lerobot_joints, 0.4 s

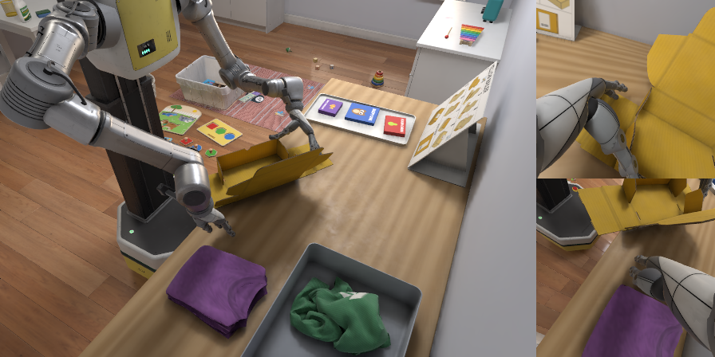R joints 78 69 -111 102 96 -43 -45, 564 -411 820, -2 -47 -88, 4 88 -47, 40, tips 30 104 101, 29 155 105, 5 165 110, -19 153 110. L joints 12 18 -23 108 36 -63 58, 593 81 812, -9 -75 -65, -97 -9 23, 104, tips 6 39 115, 40 -127 127, 6 -130 134, -19 -154 108. Torso joints 749. Base. Camera 1021 -849 1633, -36 64 -68, 87 49 0
{"right_j1.pos": 78.3, "right_j2.pos": 69.2, "right_j3.pos": -110.8, "right_j4.pos": 102.0, "right_j5.pos": 96.2, "right_j6.pos": -42.6, "right_j7.pos": -45.5, "right_grip.pos": 38, "right_thumb_x.pos": 30.4, "right_thumb_y.pos": 104.3, "right_thumb_z.pos": 100.6, "right_index_x.pos": 29.1, "right_index_y.pos": 155.2, "right_index_z.pos": 104.8, "right_middle_x.pos": 4.5, "right_middle_y.pos": 165.4, "right_middle_z.pos": 110.3, "right_ring_x.pos": -18.7, "right_ring_y.pos": 153.2, "right_ring_z.pos": 109.5, "left_j1.pos": 12.3, "left_j2.pos": 18.3, "left_j3.pos": -22.5, "left_j4.pos": 107.9, "left_j5.pos": 35.6, "left_j6.pos": -63.3, "left_j7.pos": 58.1, "left_grip.pos": 100, "left_thumb_x.pos": 5.7, "left_thumb_y.pos": 39.3, "left_thumb_z.pos": 114.8, "left_index_x.pos": 39.5, "left_index_y.pos": -127.0, "left_index_z.pos": 127.2, "left_middle_x.pos": 6.0, "left_middle_y.pos": -129.7, "left_middle_z.pos": 133.6, "left_ring_x.pos": -18.8, "left_ring_y.pos": -154.1, "left_ring_z.pos": 107.9, "t1.pos": 748.8, "forward.pos": 0.0, "left.pos": 0.0, "turn_left.pos": 0.0}

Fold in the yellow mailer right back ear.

{"right_j1.pos": 78.3, "right_j2.pos": 69.1, "right_j3.pos": -110.8, "right_j4.pos": 101.9, "right_j5.pos": 96.3, "right_j6.pos": -42.6, "right_j7.pos": -45.5, "right_grip.pos": 38, "right_thumb_x.pos": 30.3, "right_thumb_y.pos": 104.3, "right_thumb_z.pos": 100.6, "right_index_x.pos": 29.2, "right_index_y.pos": 155.4, "right_index_z.pos": 104.7, "right_middle_x.pos": 4.5, "right_middle_y.pos": 165.4, "right_middle_z.pos": 110.3, "right_ring_x.pos": -19.0, "right_ring_y.pos": 155.9, "right_ring_z.pos": 104.8, "left_j1.pos": 12.9, "left_j2.pos": 18.1, "left_j3.pos": -22.6, "left_j4.pos": 106.7, "left_j5.pos": 36.3, "left_j6.pos": -65.0, "left_j7.pos": 59.3, "left_grip.pos": 100, "left_thumb_x.pos": 5.7, "left_thumb_y.pos": 37.6, "left_thumb_z.pos": 116.3, "left_index_x.pos": 39.3, "left_index_y.pos": -127.7, "left_index_z.pos": 126.9, "left_middle_x.pos": 6.5, "left_middle_y.pos": -130.5, "left_middle_z.pos": 133.0, "left_ring_x.pos": -18.9, "left_ring_y.pos": -154.3, "left_ring_z.pos": 107.7, "t1.pos": 748.4, "forward.pos": 0.0, "left.pos": -0.1, "turn_left.pos": 0.0}
